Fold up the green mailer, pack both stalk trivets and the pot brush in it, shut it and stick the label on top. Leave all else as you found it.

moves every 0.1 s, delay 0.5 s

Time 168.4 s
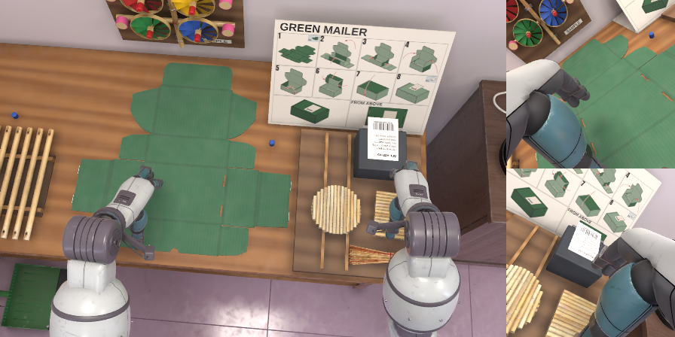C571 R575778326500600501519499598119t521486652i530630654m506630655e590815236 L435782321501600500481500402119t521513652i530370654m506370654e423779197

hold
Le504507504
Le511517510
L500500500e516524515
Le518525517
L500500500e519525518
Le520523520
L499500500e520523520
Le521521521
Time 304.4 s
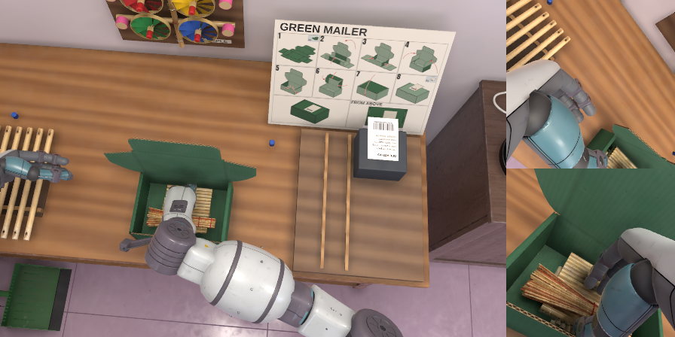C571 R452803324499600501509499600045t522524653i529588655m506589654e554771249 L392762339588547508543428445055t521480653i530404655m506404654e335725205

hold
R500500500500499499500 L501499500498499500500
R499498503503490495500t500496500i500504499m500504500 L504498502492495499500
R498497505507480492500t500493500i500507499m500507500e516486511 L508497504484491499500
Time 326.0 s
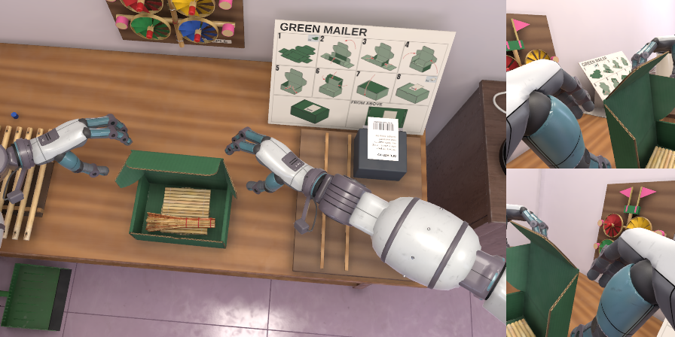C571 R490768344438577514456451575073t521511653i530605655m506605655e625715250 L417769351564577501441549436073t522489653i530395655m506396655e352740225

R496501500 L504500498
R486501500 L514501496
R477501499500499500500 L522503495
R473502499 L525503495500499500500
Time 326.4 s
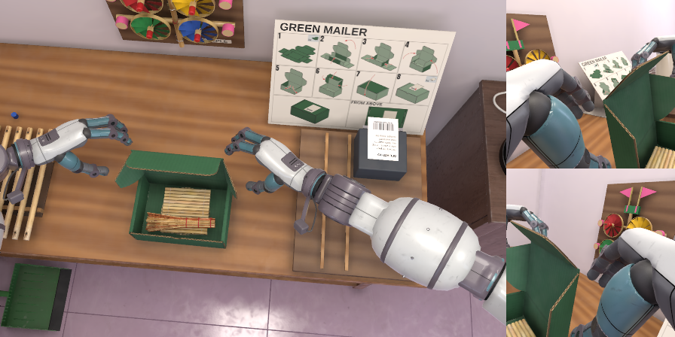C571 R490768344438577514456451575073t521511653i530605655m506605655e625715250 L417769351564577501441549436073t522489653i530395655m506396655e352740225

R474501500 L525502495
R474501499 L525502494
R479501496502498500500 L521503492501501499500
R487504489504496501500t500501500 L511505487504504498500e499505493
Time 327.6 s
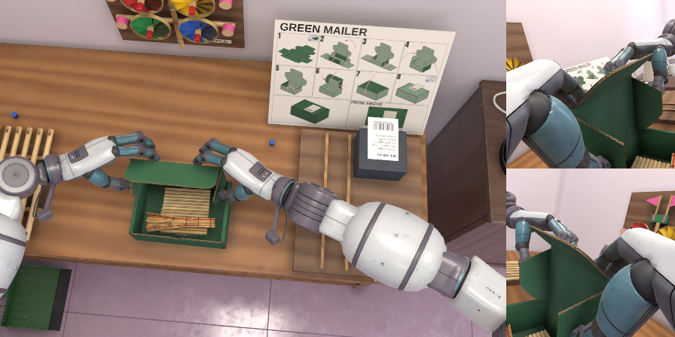C571 R473770337436576514449445566074t520510653i530605655m506605655e617725254 L432772342565576502438555443073t521489653i530395655m506396655e352745220

R496516488505492498500 L501516488506508501500
R498516491507492499500i500498500 L500517491506508499500i500502500
R499516493506493500500 L500516493505507498500t501499500
R499508497 L500509497
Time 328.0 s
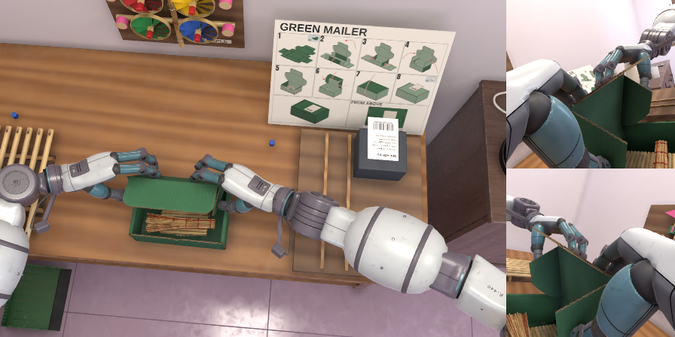C571 R472775331435575514442440554073t521512653i530606655m506605655e617721255 L432777335566575502433560457073t521489653i530395655m506396655e353749218

Rt499500500
R500501500 L500500500
hold
hold
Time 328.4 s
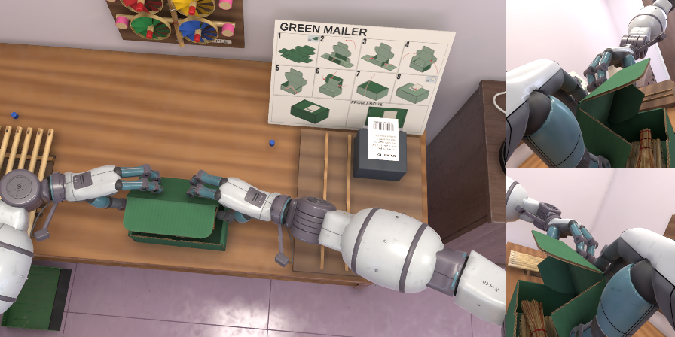C571 R470781326436575513435437541073t522511653i530605655m506605655e615717258 L432783330566576502428563471072t521488653i530395655m506396655e355753216

Lt500499500
R500500500 L494497499499499500500e494494498
Ri501500500 L482490497495495499500
L473481496492490498500
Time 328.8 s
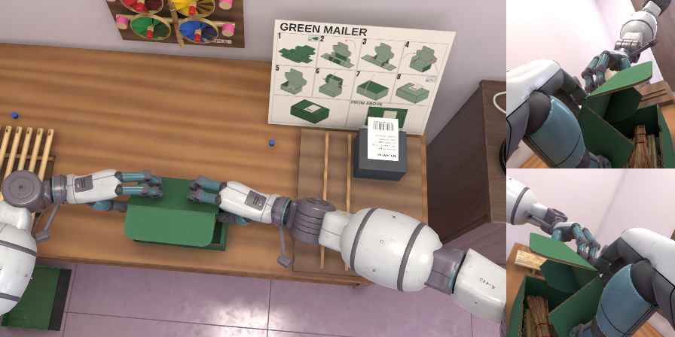C571 R470783325435575513433436538073t522511653i530604655m506605655e614717258 L432785329567575502428565474072t522488653i530396655m506396655e356754217

Rt499501500 L473473494490487497500
L479466493488486496500t500501500i500499500
L486459492486483495500e470471472
L493458491485482495500e468465471
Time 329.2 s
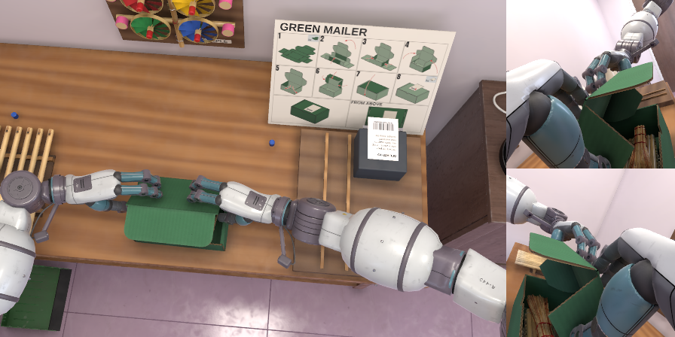C571 R470783325435575513433436538073t522511653i530605654m506605655e615717258 L430783329567574501429564470071t522488653i530396655m506396655e354752215

L499459490485481495500e470461472
Ri500498501 L509468489485481495500e475462475
L523477488485481495500e479462481
Ri499497500 L533491488486482495500e485466489
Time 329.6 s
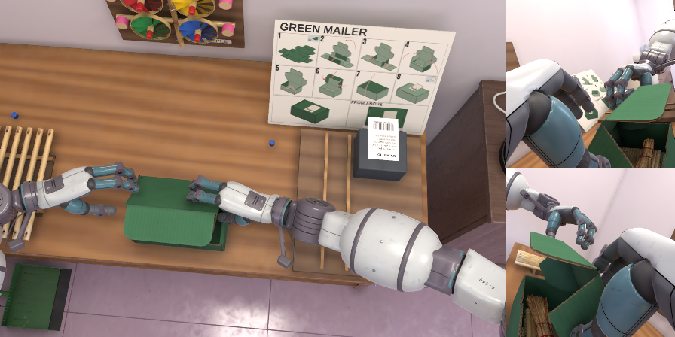C571 R470783325435575513433436538074t521511653i530606654m506605655e614717258 L421772327570572502439561450071t522488653i530396655m506396655e346746207

L536499490488485496500
Ri499496500 L535502493491488497500
Ri500497500 L531506495493491498500e499490509
L526506497496493498500e501497509
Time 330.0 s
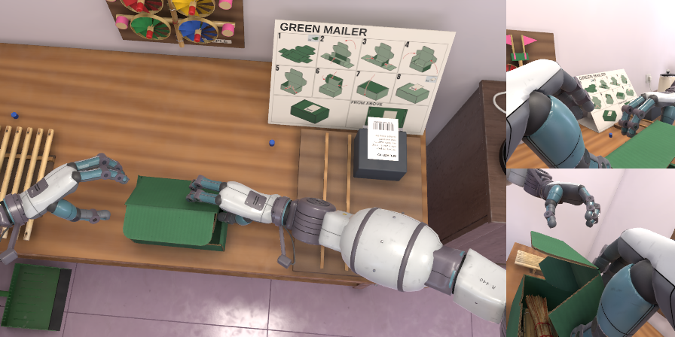C571 R470783325435575513433436538074t521511653i530606655m506605655e615717258 L422756323573568506460550423072t522488653i530396655m506396655e334731196

L522506499497495499500e502499510
Ri501497500 L521505499497496499500
L516505499497497499500
Rt501500500
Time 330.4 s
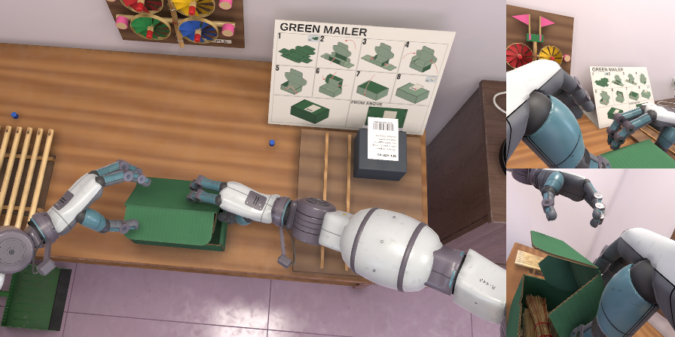C571 R470783325435575513433436538073t521511653i529605655m506605655e614717258 L438756319575565510480537409072t522488653i530396655m506396655e330718196

hold
hold
Rt500501500
Ri500498499
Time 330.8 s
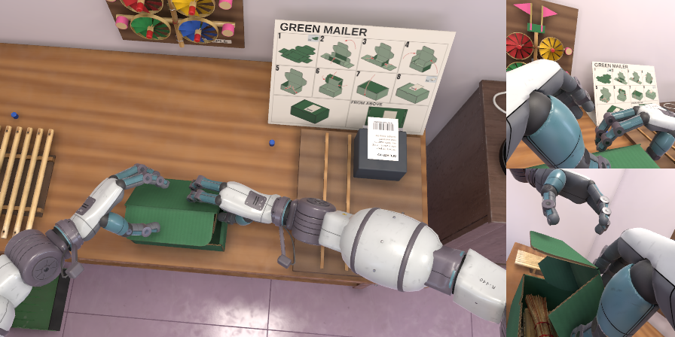C571 R470783325435575513433436538073t521511653i530605655m506605655e615717258 L446758319575565512486533407072t522488653i530396655m506396655e330717199

L501500500
hold
Ri500498500 L501499500
hold
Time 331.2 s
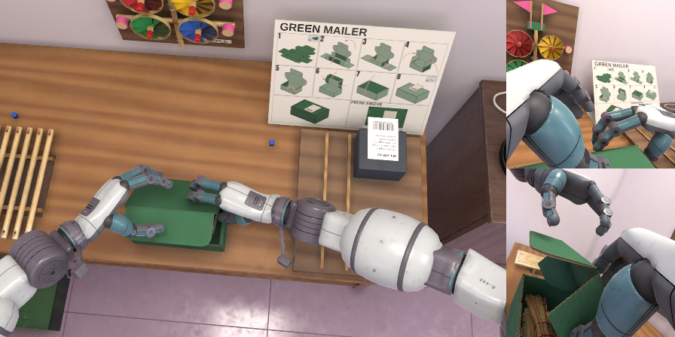C571 R470783325435575513433436538074t521511653i530604655m506605655e615717258 L447758318575565512487533406072t522488653i530396655m506396655e331717200

hold
Ri500499501 L500502500500499500500
L504510501
L507519501499498500500
Rt500502500 L505523500499498500500
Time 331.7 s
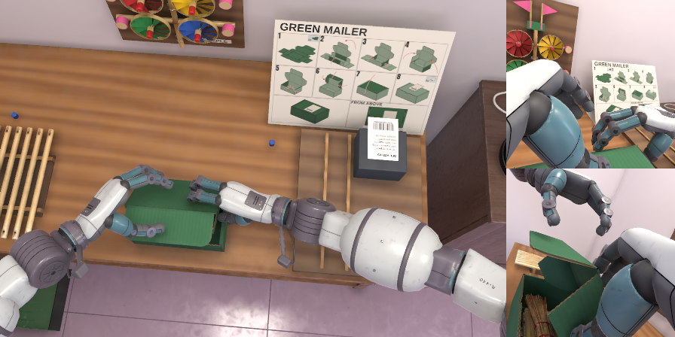C571 R470783325435575513433436538073t521511653i530604654m506605655e615717258 L447758318575565512487533406072t522488653i530396655m506396655e331717200

L501522498499497501500
L499521496498497501500
R500499502500499499500 L499520496
R503493514501497494500e491471514 L499512498t499500500
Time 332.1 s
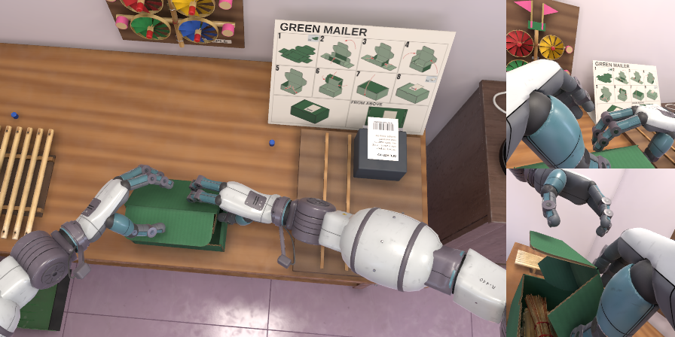C571 R470783325435575513433436538074t521511653i530605655m506605655e615717258 L448759319575565513488533406072t522488653i530396655m506396655e331718201

R506486528503495489500e482446524
R502486538504493484500i500501500e465430533 L499501501500499500500
R492495542504492480500e443424539
R484505542504491477500t500499500e424428539
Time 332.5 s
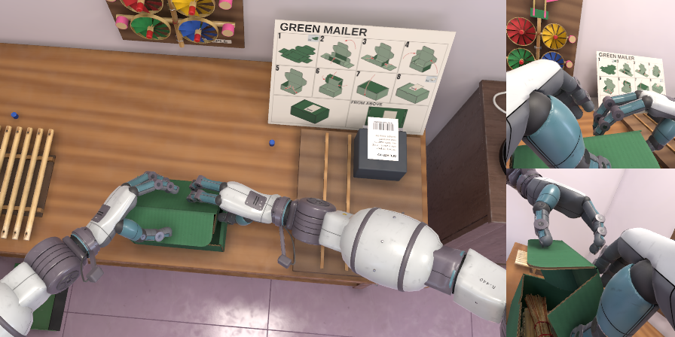C571 R470783325435575513433436538073t521511653i530605655m506605655e615717258 L449769318574565514491530405072t522488653i530396655m506396655e333725200

R482512540505490475500e415440533
R485523532505491475500e419461524 Lt498499500
R491534522505492477500e431484516
R496538511504494483500e455504509
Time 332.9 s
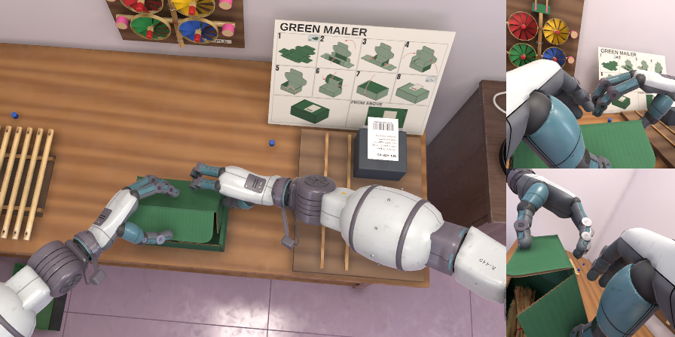C571 R472779334445582512423444531072t521512653i530604655m506605655e607699267 L449771317574566514492530405072t522489653i530396655m506396655e333726199

R498535501502497490500e480518505
R499528491501499496500e499520502
R499517486e508513499
R499506488e509505498 L501505500500499501500
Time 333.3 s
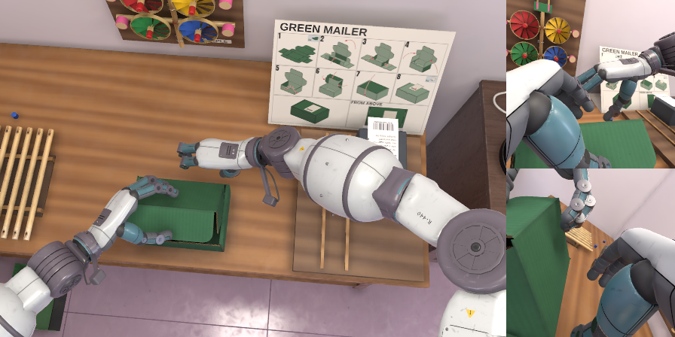C571 R467785350472595513406470516073t521511653i530605655m506605655e576677280 L449772317574565514492529405072t522489653i530396655m506396655e333727199

Re504503499 L500517500499498502500
L499526502498497502500
L498525507499496502500
L499526508500496502500t500501500
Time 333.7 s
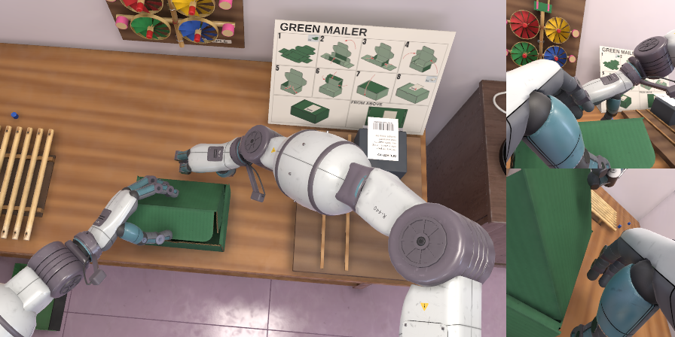C571 R466799352487598514401486509073t521511653i530605655m506605655e564682283 L449772317574566514492529405072t521488653i530396655m506396655e333727199

R500501499 L500524509502496503500t499500500
Ri501500499 L500521506503497503500m499501500
L500518501503498502500
L500512498503499501500
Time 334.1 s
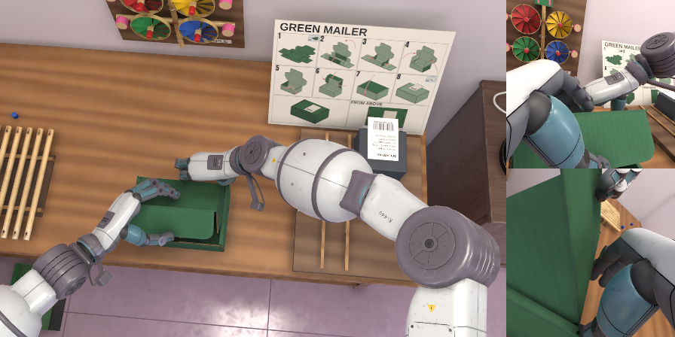C571 R466801349487598516401486510073t521511653i529605655m506605655e567683282 L449777317573567515494528404072t521488653i530396655m506396655e335731198

Lt499498500i500501500m499501500
Lt500494500i500503500m499503500
Lt501490500i500506500m499505500
Ri501501501 Lt501487500i500507500m500506500
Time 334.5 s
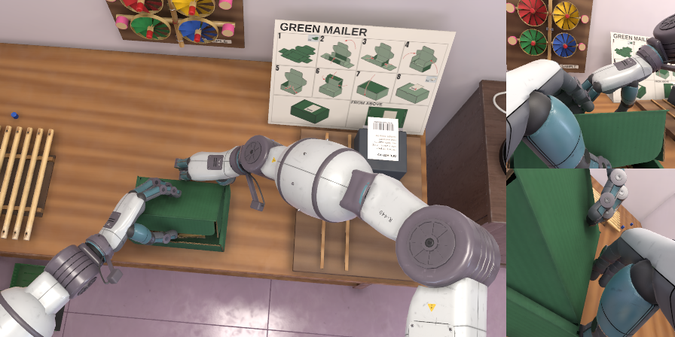C571 R466801349487598515402486510073t521511653i529605655m506605655e567683282 L449787321569569519497529404074t522489653i530396655m506395655e339742196

Lt500490500i500504500
Lt500497500i500499500m499504500
L500502500t500501500
Lt500502500i500496500m499503500
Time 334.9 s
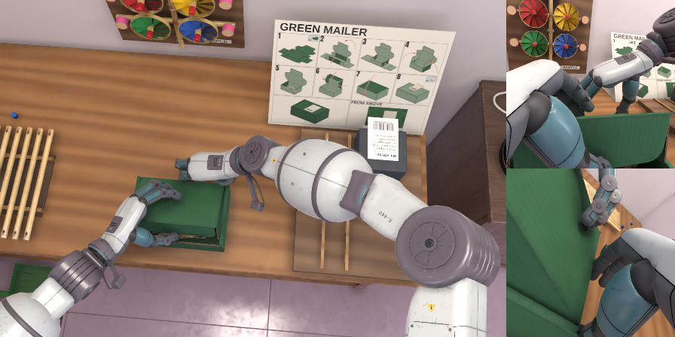C571 R466801349487598515402486510073t521511653i530604654m506605655e567683282 L449789320569569522498533405075t521490653i530397655m506393654e341746194

L499503497495499500500t500502500i500497500
L499503493490498499500t500501500i500497500m499502500
L499505491486498498500
L498506492485499497500t500496500i500501500m499506500e492480511
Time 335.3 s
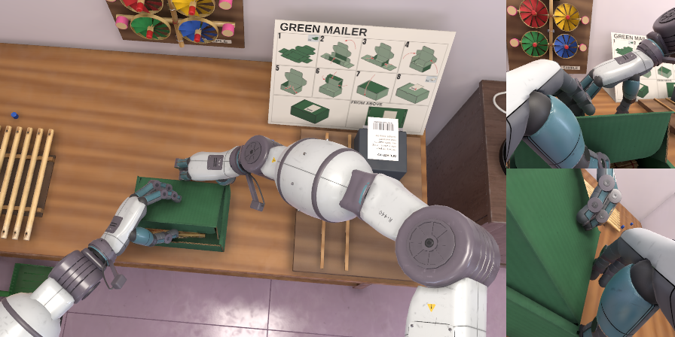C571 R466801349487598515402486510073t521511653i530605655m506605655e567683282 L449789320569569523498533406066t522484654i530402655m507393654e341746194

L498507494484500497500t500494500i500502500m499509500
L498508496484500497500
L499510498485499498500t500493500i500502500m498510499
L500512498487499498500t501492500m498511499
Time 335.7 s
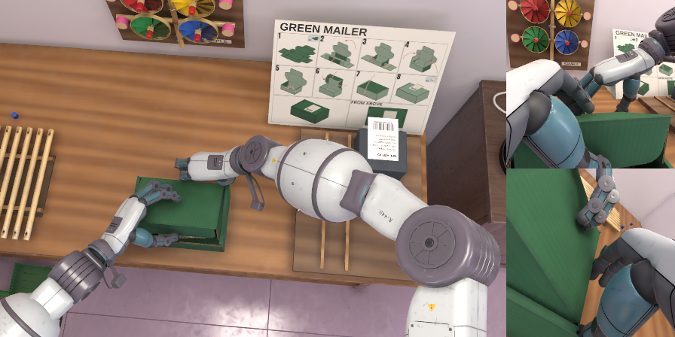C571 R466801349487598515402486510073t521511653i530605655m506605655e567683282 L449789319569570520499528404075t522489654i530398655m507389655e340745194

L500510498491500499500i500502500
Ri499499500 Lt500505500i500496500m498504501
L500505498497500500500i500495500m498504501
Lm497505501
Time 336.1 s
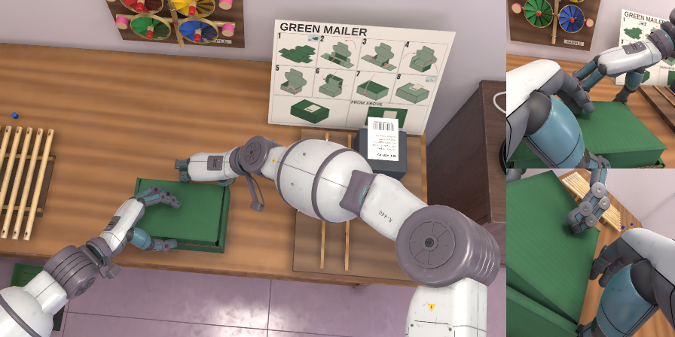C571 R466801348487598515401486509073t521511653i530605655m506605655e567683282 L448791316572569507501509400076t521489654i530399655m508386655e338737198

hold
Lm496507500
L500501501500500500500
Lm496507500
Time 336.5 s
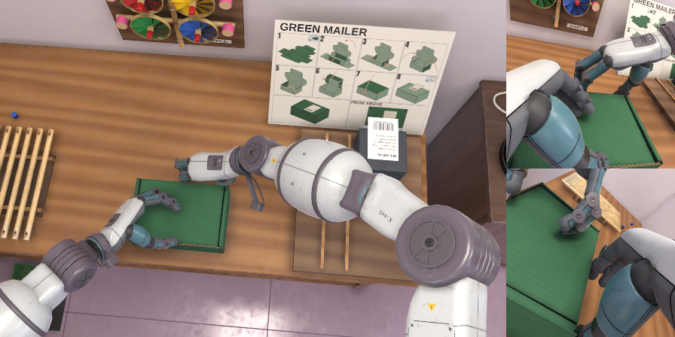C571 R466801348487598515401486509073t521511653i530605655m506605655e567683282 L448793316573568500501499400066t521483654i530400655m508393654e338736200

Lm497506500
R500500500
Lm499503500
L500504498497500500500
L500508496495500500500m500502500
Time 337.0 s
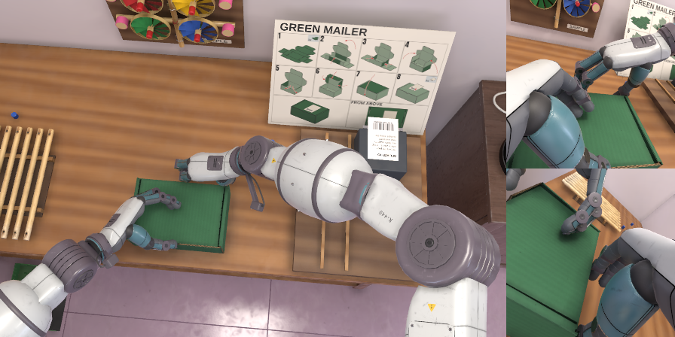C571 R466801348487598515401486509073t521511653i530605655m506605655e567683282 L448793316574568501502500400073t521488654i530396655m506395655e338737200

L500509495495500500500m500502500
Lm499502500
L501509496
hold
